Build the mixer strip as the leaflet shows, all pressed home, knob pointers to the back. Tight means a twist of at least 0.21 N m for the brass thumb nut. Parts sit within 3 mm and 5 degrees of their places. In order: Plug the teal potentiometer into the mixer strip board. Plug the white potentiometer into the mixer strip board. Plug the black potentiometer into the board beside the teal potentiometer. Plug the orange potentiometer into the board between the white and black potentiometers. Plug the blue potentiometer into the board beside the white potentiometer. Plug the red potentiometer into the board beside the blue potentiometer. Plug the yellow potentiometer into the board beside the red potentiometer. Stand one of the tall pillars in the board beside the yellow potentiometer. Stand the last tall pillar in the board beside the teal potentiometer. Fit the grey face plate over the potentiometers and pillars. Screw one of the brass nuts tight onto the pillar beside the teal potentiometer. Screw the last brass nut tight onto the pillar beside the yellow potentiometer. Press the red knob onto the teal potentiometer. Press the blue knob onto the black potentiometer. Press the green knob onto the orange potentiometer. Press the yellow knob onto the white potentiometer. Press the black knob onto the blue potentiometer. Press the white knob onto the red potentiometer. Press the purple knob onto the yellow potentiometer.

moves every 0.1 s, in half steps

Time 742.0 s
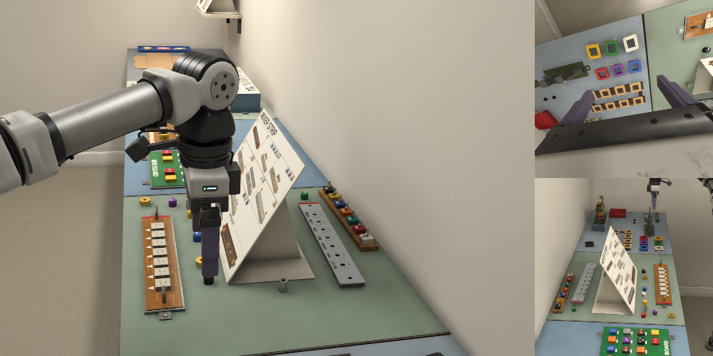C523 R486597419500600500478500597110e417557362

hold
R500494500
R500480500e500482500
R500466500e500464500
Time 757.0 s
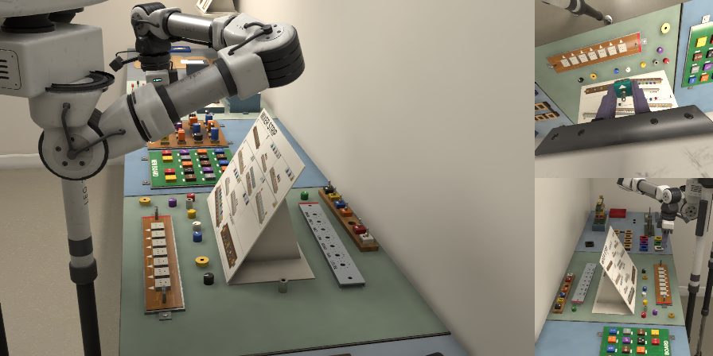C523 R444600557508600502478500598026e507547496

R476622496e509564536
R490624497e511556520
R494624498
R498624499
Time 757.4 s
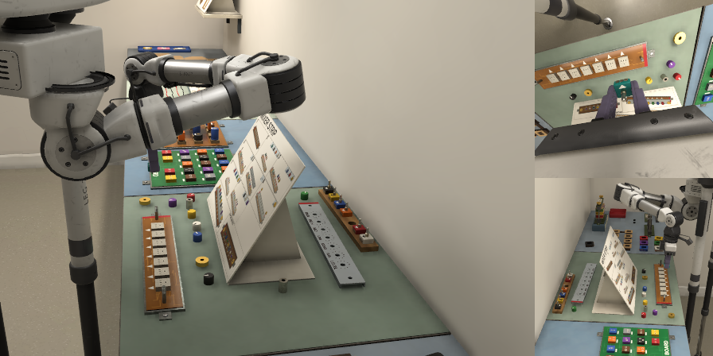C523 R440628557507600501478500597026e509560503

R501618498
R501600498
R500580500
R500556500
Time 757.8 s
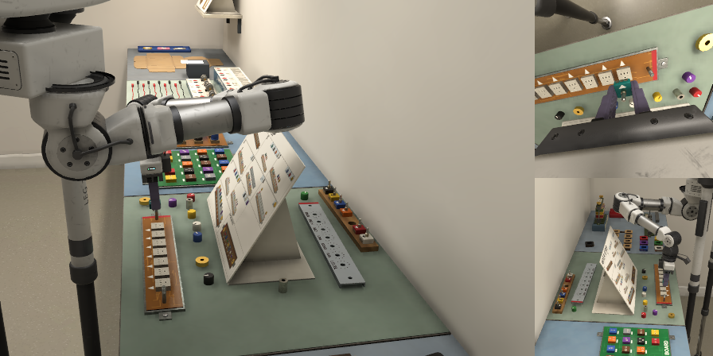C523 R441650557507600501478500597026e509571506

R500536500
R500518500
hold
hold
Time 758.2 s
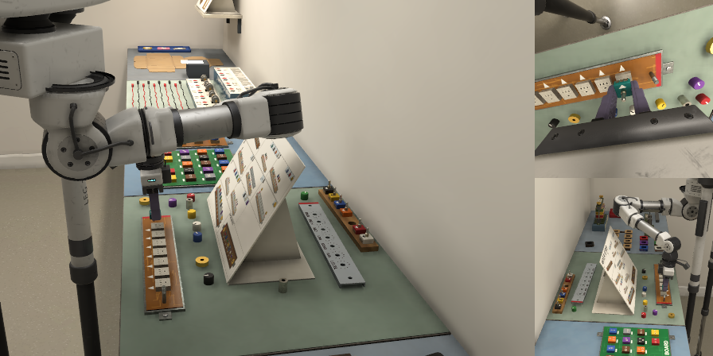C523 R441655557507600502477500597026e509574507

hold
R501506502499500502500
R503512505
R503514503
R501512502
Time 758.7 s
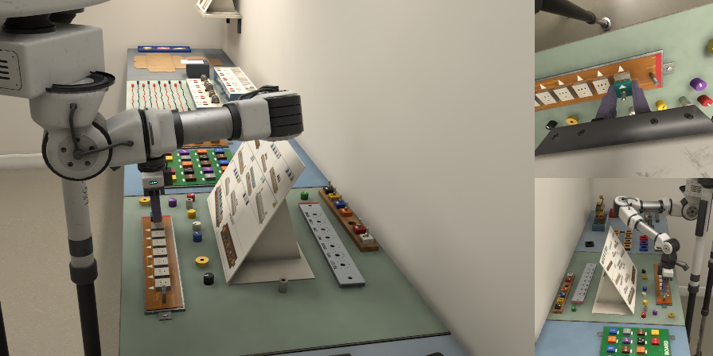C523 R441657557507600501478500597026e509575507

R499510502
R500510500
R500510500
R500510500
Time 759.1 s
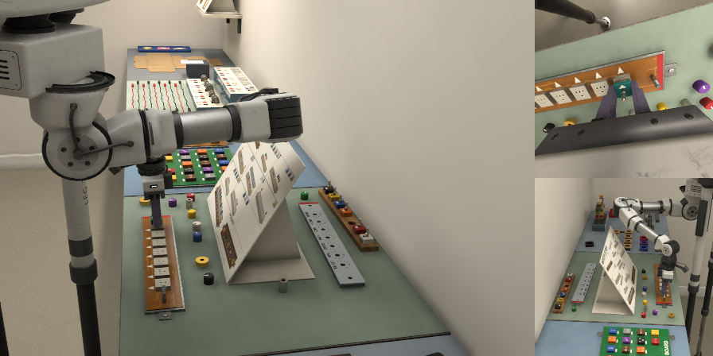C523 R441659558507600501477500597026e509576507

hold
hold
R500502500
R500496500
R502494501
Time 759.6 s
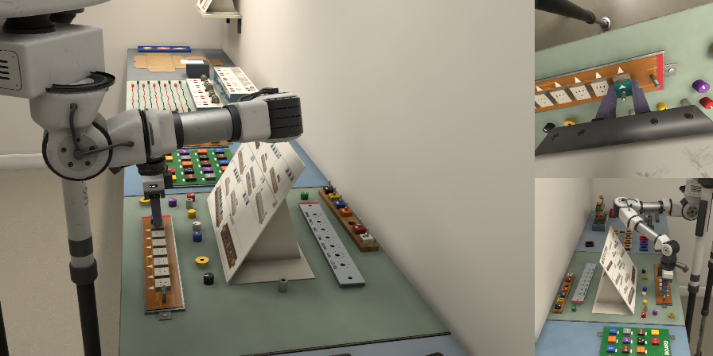C523 R441659558507600501477500597026e509576507

hold
R502502499
R502506499
R500510500
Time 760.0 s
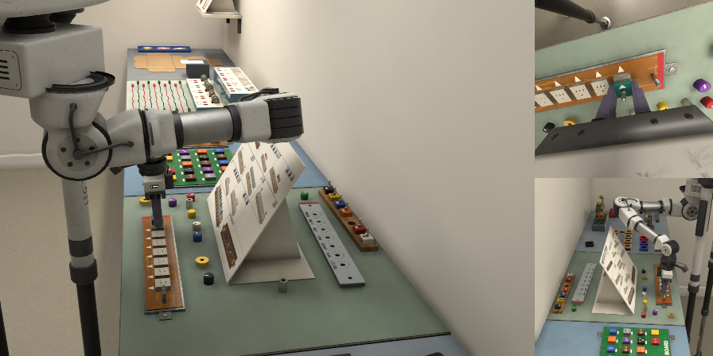C523 R442659557507600501478500597026e510576507

R500510500
R500506500
hold
hold
R500508500
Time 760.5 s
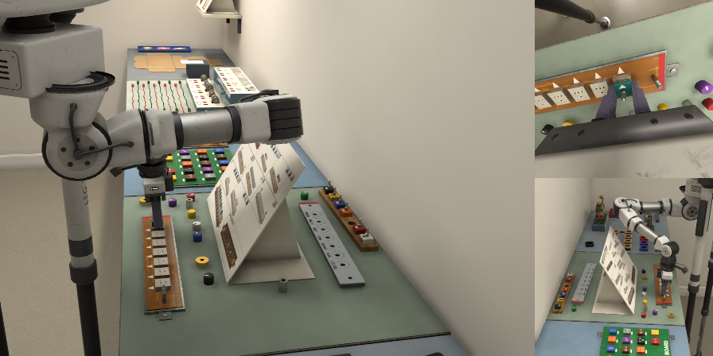C523 R442660557507600501478500597026e510577507

R500516500
R498520499
R500526500
R500528500
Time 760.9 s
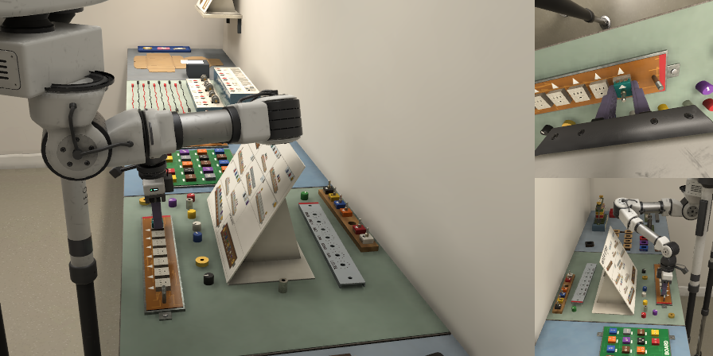C523 R442661557507600501477500597026e509577507

R498524499
R498516499
R498508499
hold
R498506499
